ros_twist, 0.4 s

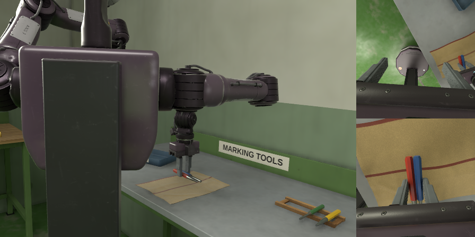R 402 -276 942, 0 0 -100, 47 -88 0, 27. L 513 -5 1203, 0 0 -100, 0 -100 0, 110. Base. Camera -711 -104 1326, 98 -13 -15, -12 -99 3

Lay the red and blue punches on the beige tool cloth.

right_twist: {linear: {x: 0.045, y: 0.082, z: -0.063}, angular: {x: -0.01, y: 0.01, z: 0.13}}
right_gripper: {position: 0.000}
left_twist: {linear: {x: 0.000, y: 0.000, z: 0.000}, angular: {x: 0.00, y: 0.00, z: 0.00}}
left_gripper: {position: 0.110}
cmd_vel: {linear: {x: 0.000, y: 0.000}, angular: {z: 0.000}}
